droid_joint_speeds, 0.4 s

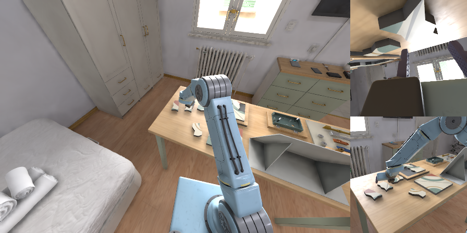R joints -26 50 0 89 -77 35 -78, 692 206 51, 58 -23 -78, 45 89 7, 68. Torso joints 535. Base. Camera 16 201 660, 65 14 -75, 21 -98 0

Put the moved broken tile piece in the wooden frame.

[0.17, -0.06, 0.23, -0.24, 0.61, 0.28, 0.38, 0.05, 0.000, 0.000, 0.000, 0.000]
